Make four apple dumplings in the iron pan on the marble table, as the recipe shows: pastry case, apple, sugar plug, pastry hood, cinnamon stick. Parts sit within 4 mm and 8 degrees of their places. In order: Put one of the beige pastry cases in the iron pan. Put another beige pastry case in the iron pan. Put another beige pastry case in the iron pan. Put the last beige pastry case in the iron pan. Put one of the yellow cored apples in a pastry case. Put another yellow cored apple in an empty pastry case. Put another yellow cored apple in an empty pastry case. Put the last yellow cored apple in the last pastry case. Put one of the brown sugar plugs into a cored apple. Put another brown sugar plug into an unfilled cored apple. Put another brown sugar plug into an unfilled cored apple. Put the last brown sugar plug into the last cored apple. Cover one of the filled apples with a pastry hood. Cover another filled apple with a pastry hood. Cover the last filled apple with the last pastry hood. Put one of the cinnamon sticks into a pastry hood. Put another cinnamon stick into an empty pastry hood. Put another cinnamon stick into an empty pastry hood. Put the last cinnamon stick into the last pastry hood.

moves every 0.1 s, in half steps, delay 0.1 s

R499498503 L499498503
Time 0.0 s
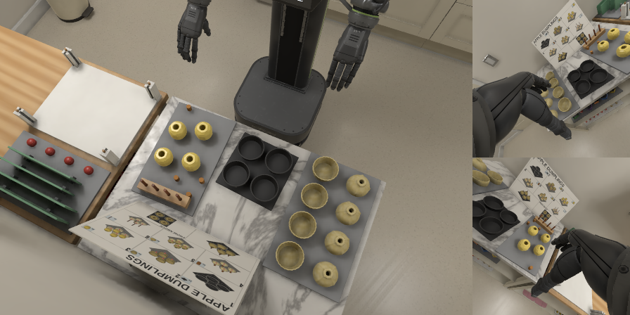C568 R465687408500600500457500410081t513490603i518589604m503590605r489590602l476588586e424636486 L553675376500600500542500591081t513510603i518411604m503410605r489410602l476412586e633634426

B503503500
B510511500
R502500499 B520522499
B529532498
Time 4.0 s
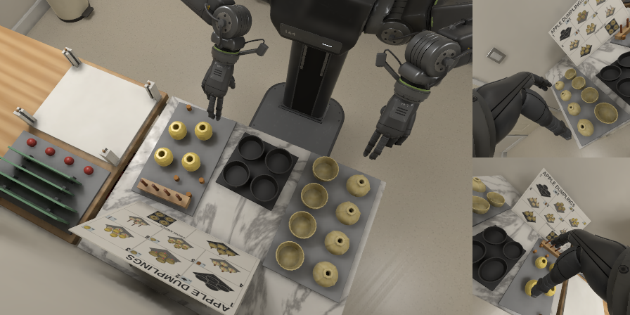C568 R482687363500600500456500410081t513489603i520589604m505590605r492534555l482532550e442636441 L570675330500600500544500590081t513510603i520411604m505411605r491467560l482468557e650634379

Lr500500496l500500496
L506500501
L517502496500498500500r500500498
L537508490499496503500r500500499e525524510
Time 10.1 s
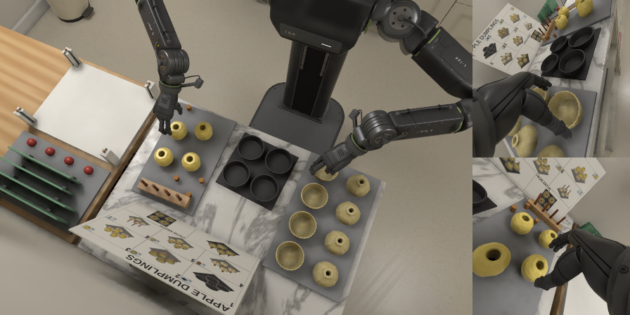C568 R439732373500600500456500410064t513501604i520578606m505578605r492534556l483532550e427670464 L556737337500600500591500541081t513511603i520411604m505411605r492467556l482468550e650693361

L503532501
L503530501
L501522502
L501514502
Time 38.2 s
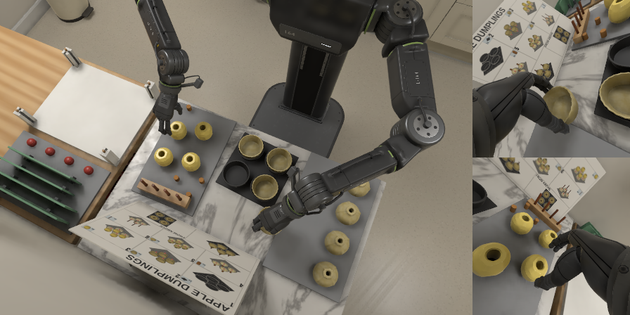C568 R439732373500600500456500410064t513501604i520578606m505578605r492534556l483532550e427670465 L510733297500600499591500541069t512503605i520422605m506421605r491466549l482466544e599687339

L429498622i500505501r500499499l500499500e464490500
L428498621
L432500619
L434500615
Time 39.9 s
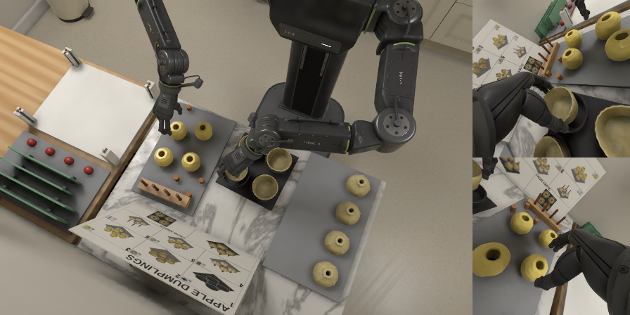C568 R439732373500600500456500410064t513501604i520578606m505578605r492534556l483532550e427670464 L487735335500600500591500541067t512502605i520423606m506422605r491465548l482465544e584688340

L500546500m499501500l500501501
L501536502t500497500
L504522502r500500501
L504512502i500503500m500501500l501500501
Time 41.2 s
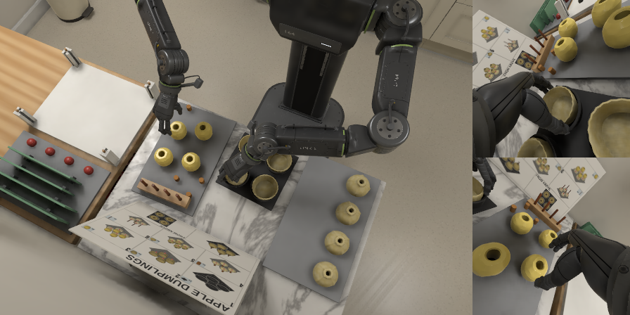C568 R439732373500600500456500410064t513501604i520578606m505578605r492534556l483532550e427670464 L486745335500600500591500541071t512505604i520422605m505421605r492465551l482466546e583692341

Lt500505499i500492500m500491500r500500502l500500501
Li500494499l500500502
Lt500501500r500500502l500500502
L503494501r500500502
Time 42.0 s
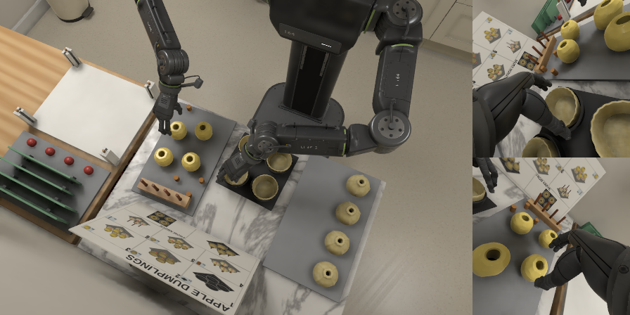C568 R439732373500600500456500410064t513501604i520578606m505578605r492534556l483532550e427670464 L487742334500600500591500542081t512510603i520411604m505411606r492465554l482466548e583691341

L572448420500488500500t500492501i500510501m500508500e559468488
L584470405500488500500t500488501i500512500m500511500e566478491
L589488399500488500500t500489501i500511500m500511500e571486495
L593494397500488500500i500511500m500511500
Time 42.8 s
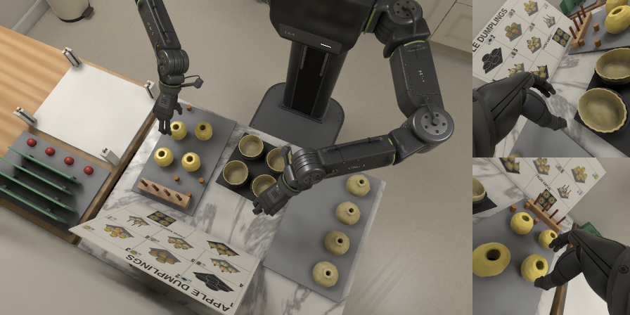C568 R439732373500600500456500410064t513501604i520578606m505578605r492534556l483532550e427670465 L512732305500600500584500554048t512495605i520436606m505433606r492466556l482467550e604685339

L593498397500486500500t500499500i500502500m500502500e528498503
L591500398499486498500t500498500i500503499m500504499r500500498l501500498e522496505
L591498398499486498500t500496500i500500499m500501500r500501500l501500500
L591498398497488499500i500499500
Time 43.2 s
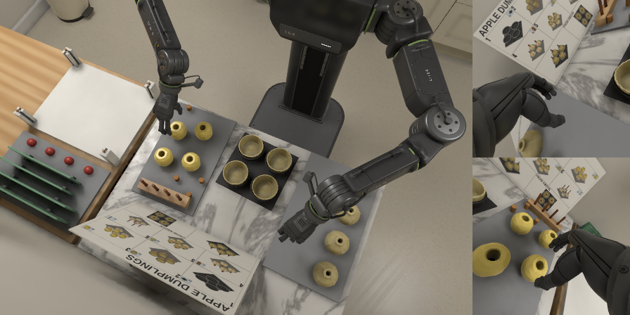C568 R439732372500600500456500410064t513501604i520578606m505578605r492534556l483532550e427670464 L528732286500600501579500561039t512490605i520439605m505437605r492466555l482467550e610685339

L591498398498488501500t500499500m500501500r500500501l500500501
L587502403498488501500t500497499i500501500m500502499r500499499l500500499
L572506420499488498500t500498500i499500500m501500500r500499500l499500500
L553512442499490498500i500499500m500499500l500500501
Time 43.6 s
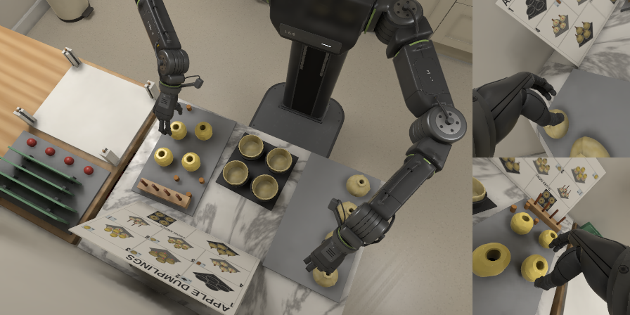C568 R439732372500600500456500410064t513501604i520578606m505578605r492534556l483532550e427670464 L543732268499600501575500566035t512486605i520438605m505439605r492466555l482467550e610686339

L530514469499492498500i500499500l500500501
L513512487
hold
L501502502
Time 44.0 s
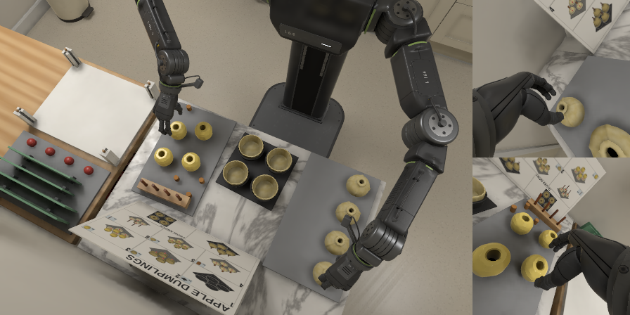C568 R439732372500600500456500410064t513501604i520578606m505578605r492534556l483532550e427670464 L550734261500600501572499570034t512484605i520438605m505438605r492466556l482467551e606687339

hold
hold
L501500502
hold
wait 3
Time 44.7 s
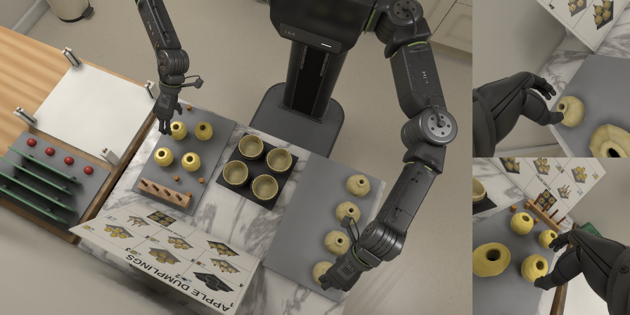C568 R439732372500600500456500410064t513501604i520578606m505578605r492534556l483532550e427670464 L550735260500600500571500570034t512484605i520438605m505438605r492466556l482467551e606687339

hold
L501498504
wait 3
R501518502
R501538502
R502552503
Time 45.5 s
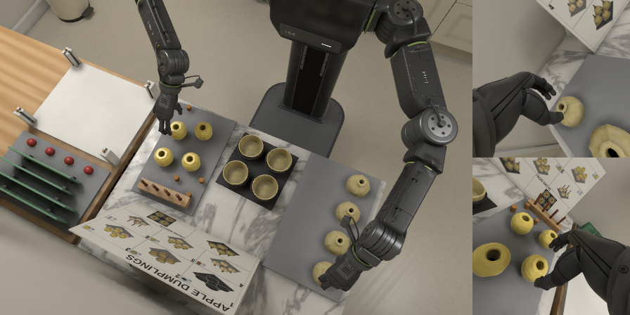C568 R439732372500600500456500410064t513501604i520578606m505578605r492534556l483532550e427670464 L550735261500600500571500570034t512484605i520438605m505438605r492466556l482467551e606687339

R501550502
R501536502
R499524503e498518497
hold
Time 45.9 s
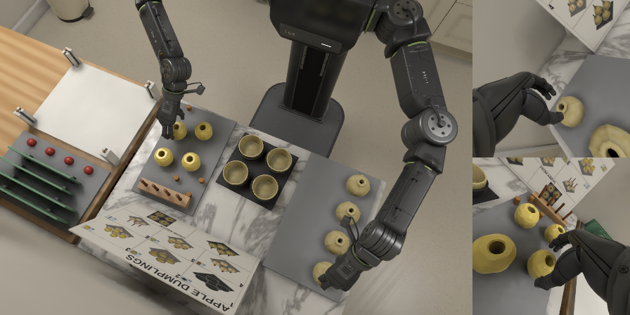C568 R439741372500600500456500410064t513501604i520578606m505578605r492534556l483532550e427672462 L550735261500600500571500570034t512484605i520438605m505438605r492466556l482467551e606687339

R501506502t500503500i500499500m500497500
R501502502t500509500i500493500m500492500
R501502502t500512500i500489500m500488500
R501500502t500511500i500490500m500489500
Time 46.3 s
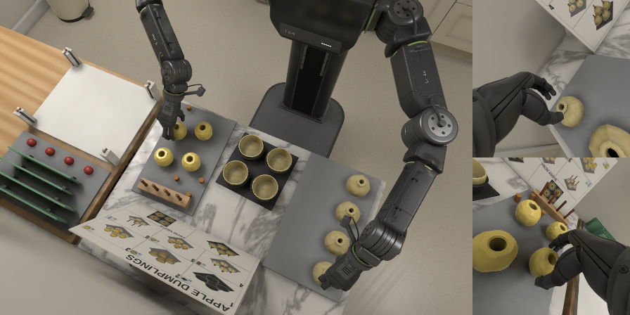C568 R439743373500600500456500410058t513504604i520576606m505574605r492534556l483532550e426674462 L550735261500600500571500570034t512484605i520438605m505438605r492466556l482467551e606687339

Rt500501500i500502500m500499500
Rt500507500i500501500m500499499r500500499l500501499
Rt500512500i500499500m500497499r500500497l500500498
Rt501513499i500496500m500494499
R501496502i500495500m500493499r500500498l501500498
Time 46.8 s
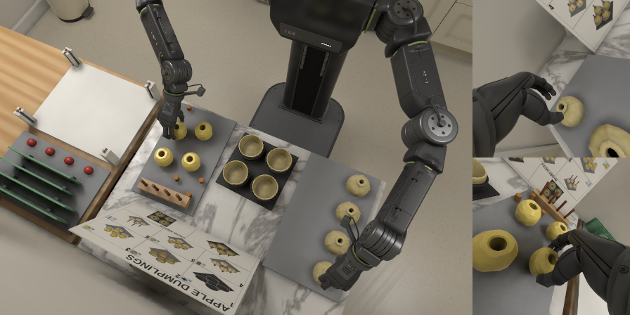C568 R439743373500600500456500410052t513508605i520572606m505572605r492534554l482533549e426674462 L550735261500600500571500570034t512484605i520438605m505438605r492466556l482467551e606687339

R501480502i499494500r500500498l501500498
R503458501500498500500t500511499m500492499r500500498
R504426499500496500500r500500498l500500498
R515406497500494500500
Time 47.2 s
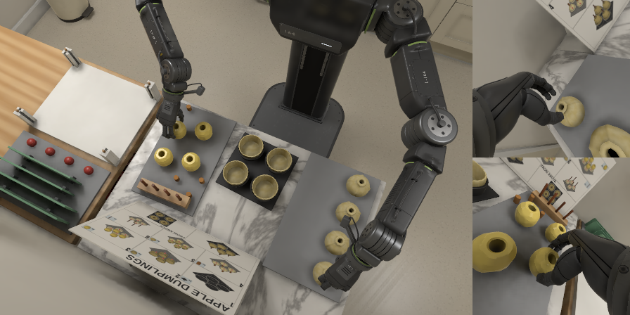C568 R439740373500600500456500410050t513509605i520572606m505571605r492534552l483533547e427674463 L549735261500600500571500570034t512484605i520438605m505438605r492466556l482467551e606687339

R551420486500492500500m500493499r500500498l500500498
R590450473500488500500e502470448
R615478461500486500500e506472415
R627492458500486500500r500501498l500501499e513470399
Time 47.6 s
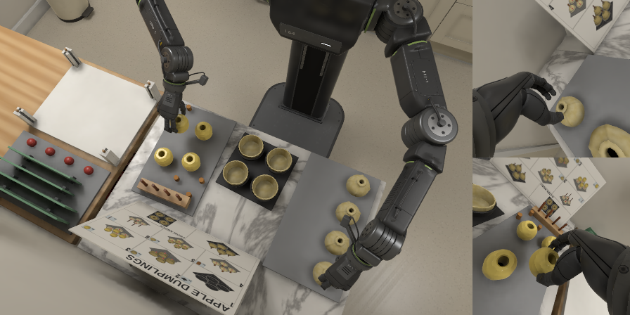C568 R446727370500600500461500408050t513508605i520571606m505571605r492534550l482533545e427670462 L550735261500600500571500570034t512484605i520438605m505438605r492466556l482467551e606687339

R630496458500486500500 L501498502
R630498458500486500500
R629498459500486500500
R629498459499486498500r499501499l500501499e543486383
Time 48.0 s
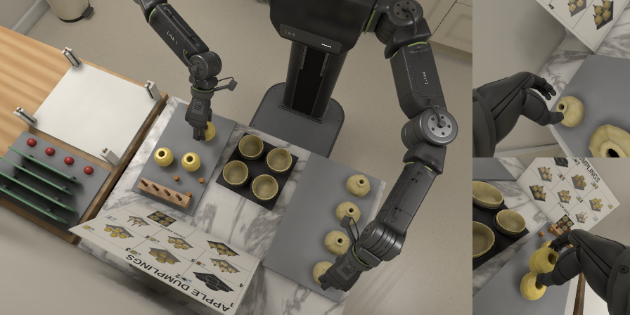C568 R467726363500600500468500405050t513508605i520571606m505571605r492534548l482534544e429665444 L550735260500600500571500570034t512484605i520438605m505438605r492466556l482467551e606687339

R629498459499484498500e552488385
R630498458499484498500e560490387
R629498459499484498500e566494393
R629500459499486498500e574496397
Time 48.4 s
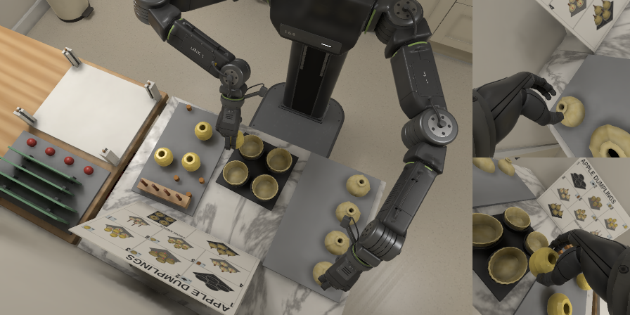C568 R490726355500600500477500403050t513508605i520571606m505571605r491535547l482535543e437663424 L550735260500600500571500570034t512484605i520438605m505438605r492466556l482467551e606687339

R627502460499486498500e580502403
R621508462499486498500e579510413
R597520470499486498500e568516432
R571530480497488499500
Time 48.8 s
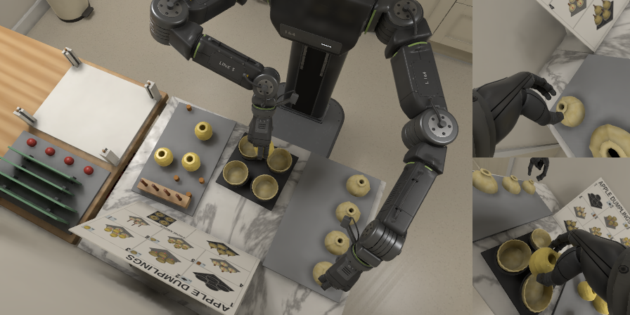C568 R511727348500600501485501401050t513508605i520571606m505571605r491535547l482535543e451662407 L550735260500600500571500570034t512484605i520438605m505438605r492466556l482467551e606687339

R537526490
R515518497
R501508502
R499504503
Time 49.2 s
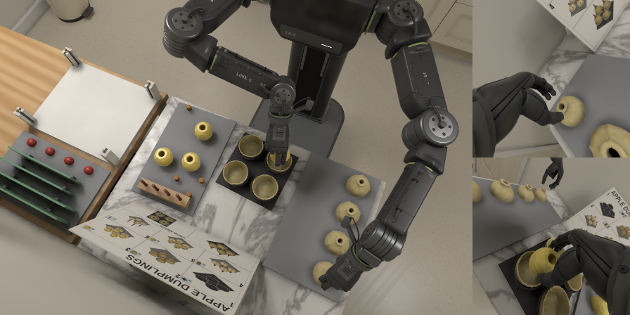C568 R521732345500600500490500400050t513508605i520571606m505571605r491535547l482535543e457665401 L550735260500600500571500570034t512484605i520438605m505438605r492466556l482467551e606687339

hold
hold
R498500501
Rt499512499i500495500r500501500
hold
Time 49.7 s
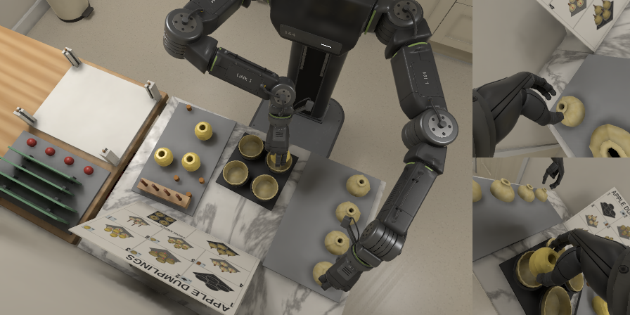C568 R521732345500600500490500400050t513508605i520571606m505571605r491535547l482535543e457666401 L550735260500600500571500570034t512484605i520438605m505438605r492466556l482467551e606687339

hold
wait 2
R498498504
hold
hold
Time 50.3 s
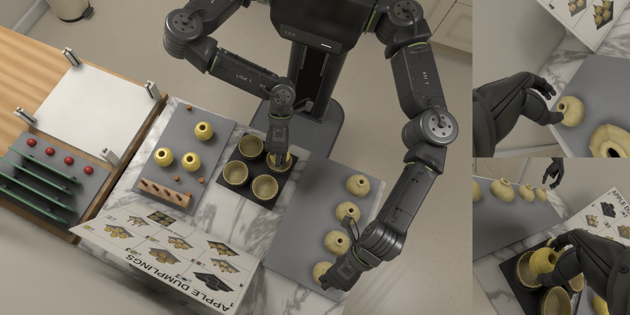C568 R521733345500600500490500400050t512509605i520571606m505571605r491536547l482535543e457666401 L550735260500600500571500570034t512484605i520438605m505438605r492466556l482467551e606687339

R498498504
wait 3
R502518503
R503536505
R503550505
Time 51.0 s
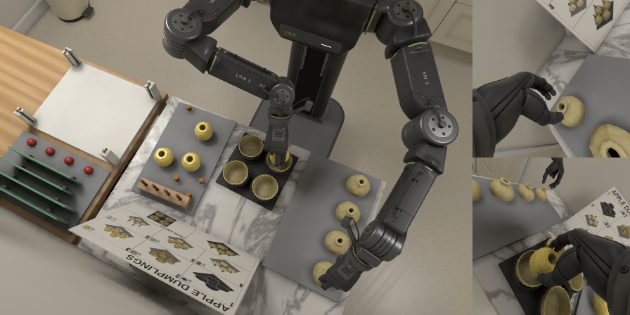C568 R521733345500600500490500400050t512509605i520571606m505571605r491536547l482535543e457666401 L550735260500600500571500570034t512484605i520438605m505438605r492466556l482467551e606687339

R501546504500500500500
R501534504
R499522503t501512499
R499510503
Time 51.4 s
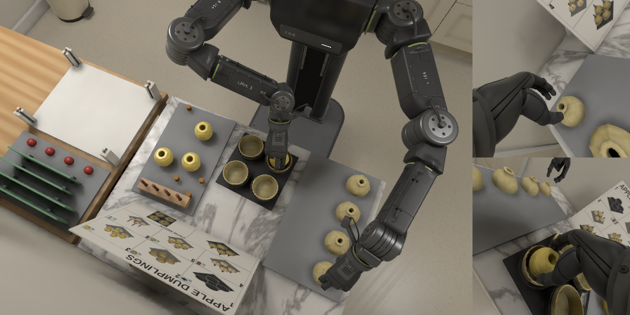C568 R521741345500600500490500400050t512509605i520571606m505571605r491536547l482535543e458672399 L550735260500600500571500570034t512484605i520438605m505438605r492466556l482467551e606687339

R499504503
hold
R499500503t501509499i499496499m500495499
Rt500503500i500499500m500498500
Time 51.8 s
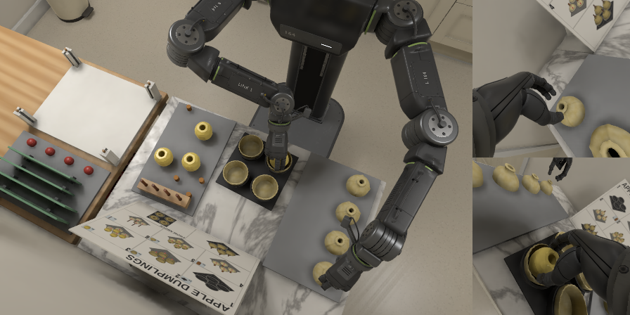C568 R521743345500600500490500400050t513509605i520571606m505571605r491536547l482535543e458673399 L550735260500600500571500570034t512484605i520438605m505438605r492466556l482467551e606687339

R499498503t500499500i500501500m500501500
Rt500499500i500501500m500501500
Rt500498500i500502500m500502500
hold
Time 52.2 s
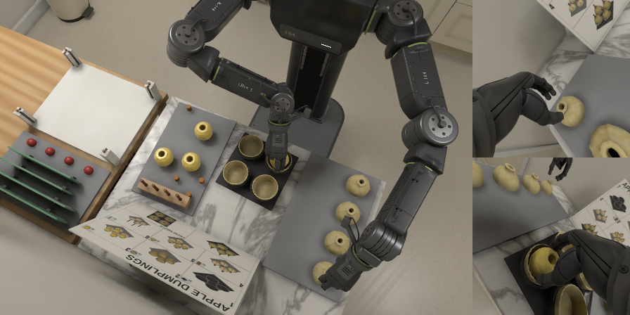C568 R521743345500600500490500400053t513507604i520573606m505573605r491536547l482535543e458673399 L550735260500600500571500570034t512484605i520438605m505438605r492466556l482467551e606687339

hold
Rt500498500r500499502l500500501
R499496503t500499500i500499500r500498503l500499502
R499476503t500499500r500499505l500498505e503478501
R495454503i500500499r500499503e497464507
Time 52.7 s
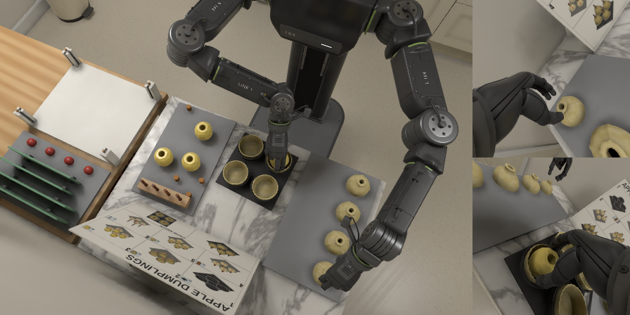C568 R521743345500600500490500400057t513505605i520574606m505574605r492535549l482534544e458673399 L550735260500600500571500570034t512484605i520438605m505438605r492466556l482467551e606687339

R474434512
R447428525i500501500r500500502
R418444539l501500501
R397464548t500498500i500502501m500503500r500500502l501500501
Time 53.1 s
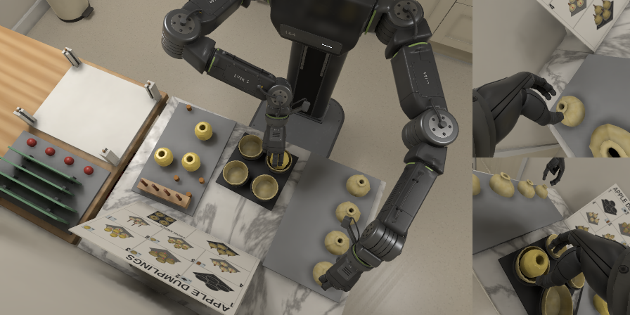C568 R518733347500600500490500400057t513505605i520574605m505574605r492534552l482533548e454666403 L550735260500600501571500570034t512484605i520438605m505438605r492466556l482467551e606687339

R386484553t500496500i500503500m500504500r500500502l501500501e419490598
R382494553l500500501e422496608
R380498554t500498500l500500501e429500615
R380500554l500500501e437508620
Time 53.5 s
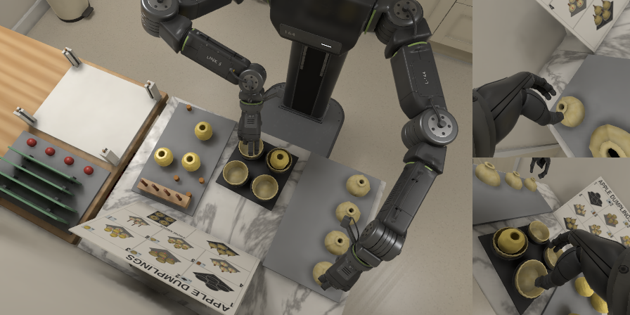C568 R499729355500600499490499400063t513502605i520577605m505577605r492534555l482533549e440663419 L550735260500600500571500570034t512484605i520438605m505438605r492466556l482467551e606687339

R382500553e445508624
R383500555
R385500554
R390502550
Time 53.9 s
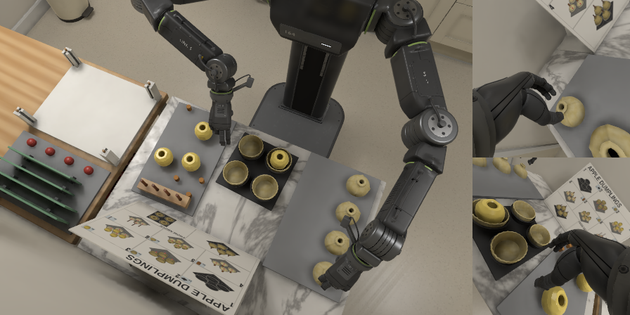C568 R479729363500600499490499400064t513501605i520577605m505578605r492534555l482533550e430665441 L550735261500600500571500570034t512484605i520438605m505438605r492466556l482467551e606687339

R410508542
R436512530
R463514517
R484512508
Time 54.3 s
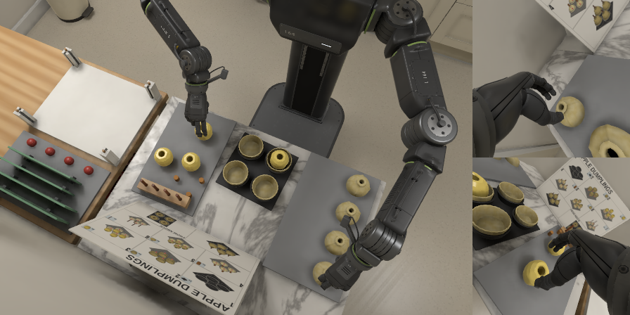C568 R462730371500600500490500400064t513501605i520577605m505578605r492534555l482533550e427669458 L550735261500600500571500570034t512484605i520438605m505438605r492466556l482467551e606687339

hold
R501504502
hold
hold
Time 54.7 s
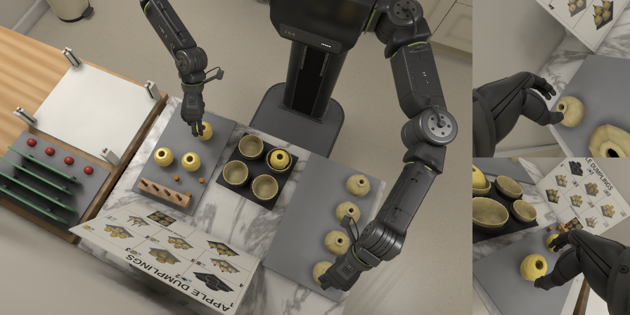C568 R460732372500600500490500400064t513501605i520577605m505578605r492534555l482533550e427670460 L550735261500600500571500570034t512484605i520438605m505438605r492466556l482467551e606687339

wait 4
R503500501
hold
hold
hold
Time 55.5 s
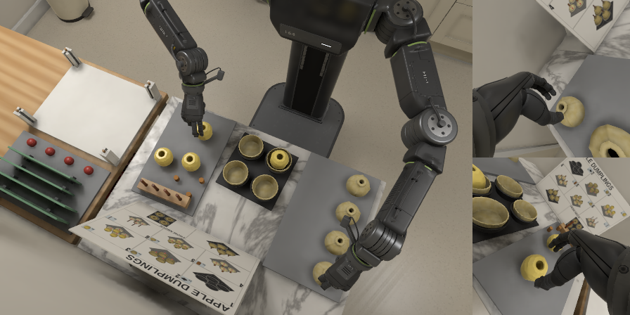C568 R460732371500600500490500400064t513501605i520577605m505578605r492534555l482533550e427670460 L550735261500600500571500570034t512484605i520438605m505438605r492466556l482467551e606687339

R502518503
R502538503e500506486
R504550502
R503548501
R503536501
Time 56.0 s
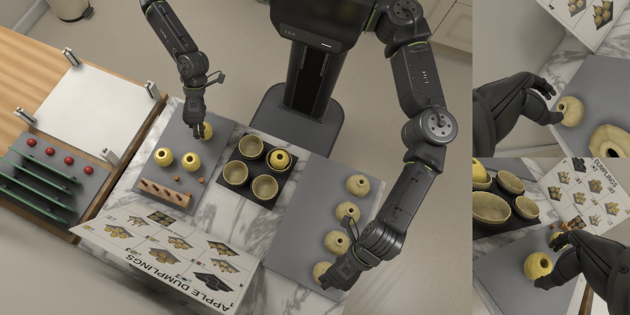C568 R460737372500600500490500400064t513501605i520577605m505578605r492534555l482533550e427671458 L550735261500600500571500570034t512484605i520438605m505438605r492466556l482467551e606687339

R501522502
R501512502
R501506502t500503500i500497500m500497500
Rt500508500i500491500m500492500
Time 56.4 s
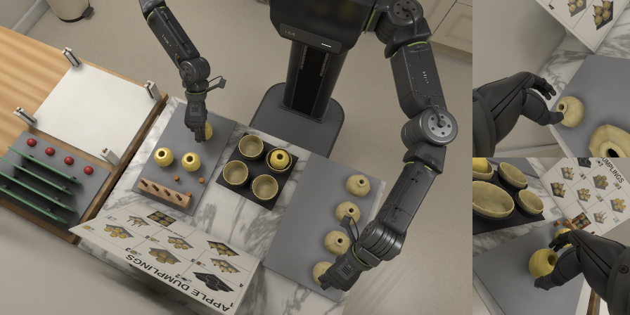C568 R461742371500600500490500400064t513501605i520577605m505578605r492534555l482533550e427673457 L550735261500600500571500570034t512484605i520438605m505438605r492466556l482467551e606687339

R501502502t500512500i500488500m500488500
Rt500511500i500489500m500489500
Rt500502500i499500500m500500499
Rt501508500i499500500m500500499r500500499l500500499
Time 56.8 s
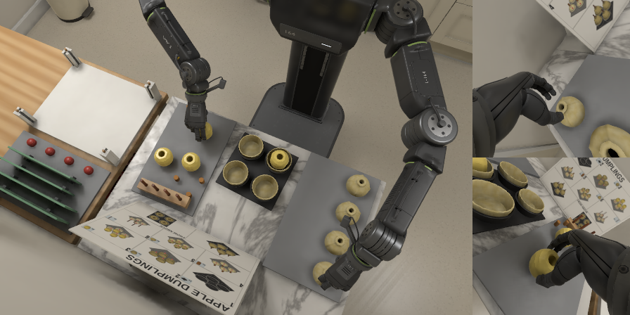C568 R461743371500600500490500400051t512506605i520569605m505570606r492534555l482533550e427673456 L550735261500600500571500570034t512484605i520438605m505438605r492466556l482467551e606687339

Rt501513499i499497500m500497499r500500497l501500498
hold
R501496502t500512499i500493499m500493499l501500498
R501484502i500492499r500500498l501500498
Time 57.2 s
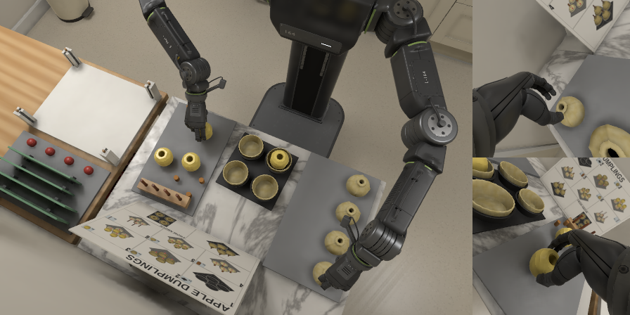C568 R461743371500600500490500400051t513508605i520571605m505572605r492534553l483533548e427673456 L550735261500600500571500570034t512484605i520438605m505438605r492466556l482467551e606687339

R503466501r500500498
R518444495t500512499r500500498l500500498
R539432487
R570442476t501513499i499494500r500500498l500500498e512466437
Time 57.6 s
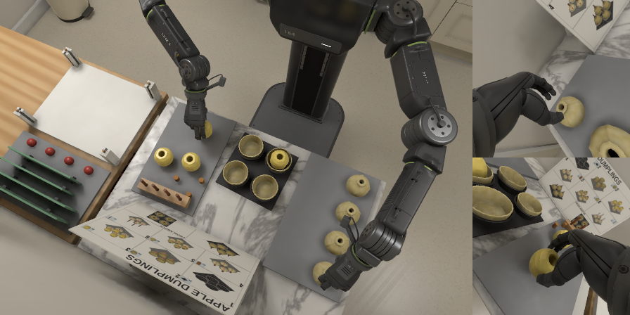C568 R461738371500600500490500400050t512507604i520570605m505571605r492534551l483533546e427672457 L549735261500600500571500570034t512484605i520438605m505438605r492466556l482467551e606687339

R594462465e518468407
R610480460e525474388
R616492458r500501498l500501499e534480380
R617496460
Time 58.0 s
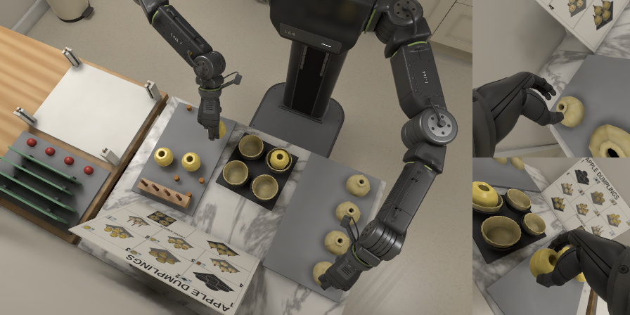C568 R475731366500600500490500400050t513507604i520570605m505571605r492534549l482533544e429666444 L550735261500600500571500570034t512484605i520438605m505438605r492466556l482467551e606687339

R611498461
R592502469
R568506477
R540508488
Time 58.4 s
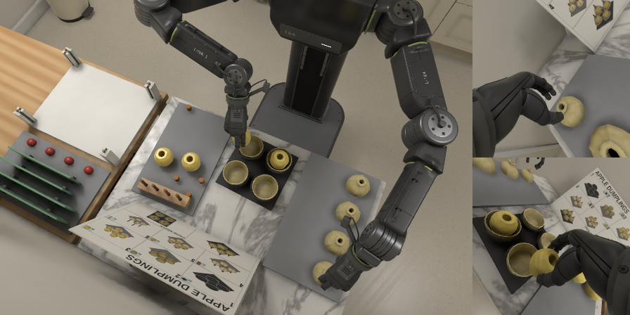C568 R494731359500600500490500401050t513508604i520570605m505571605r492535548l482534543e437665425 L550735260500600500571500570034t512484605i520438605m505438605r492466556l482467551e606687339

R519508497
hold
hold
R499502503
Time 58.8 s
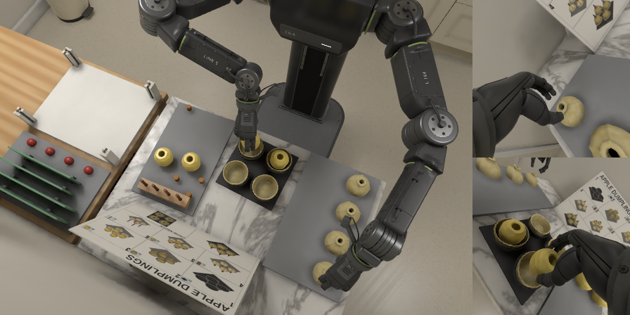C568 R499732357500600500490500400050t513508604i520570605m505571605r492535547l482534543e440666420 L550735260500600500571500570034t512484605i520438605m505438605r492466556l482467551e606687339

hold
hold
hold
hold
hold
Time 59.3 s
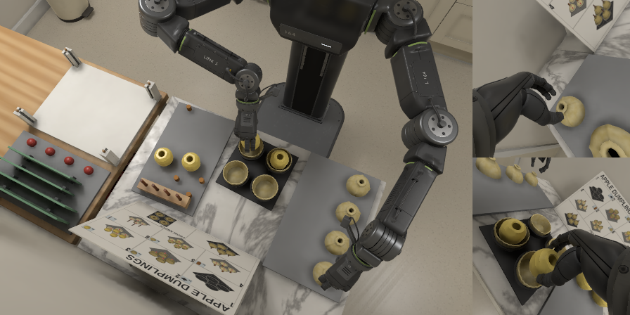C568 R499733357500600500490500400050t513508604i520570605m505571605r492535547l482534543e440666420 L550735260500600500571500570034t512484605i520438605m505438605r492466556l482467551e606687339

R498498501
hold
hold
R499498503
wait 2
R502518503
R504536502e506518487
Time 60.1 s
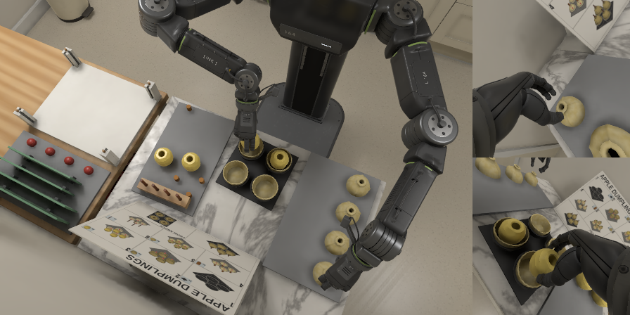C568 R499733357500600500490500400050t513508604i520570605m505571605r492535547l482534543e439666420 L550735260500600500571500570034t512484605i520438605m505438605r492466556l482467551e606687339

R503548501
R501546502
R499534503
R501522504
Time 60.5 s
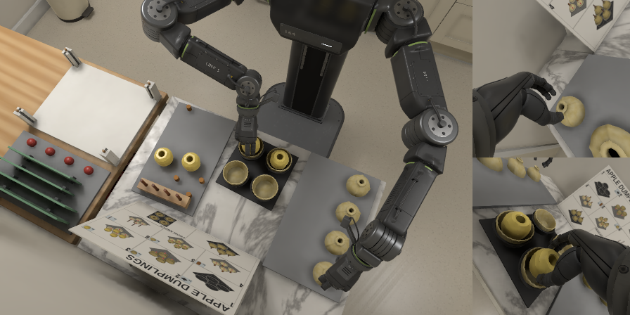C568 R499741357500600500490500400050t513508604i520570605m505571605r492535547l482534543e440670418 L550735260500600500571500570034t512484605i520438605m505438605r492466556l482467551e606687339

R499510503
R499506503
hold
Rt500509500i500495500m500495500r500501500l500501500
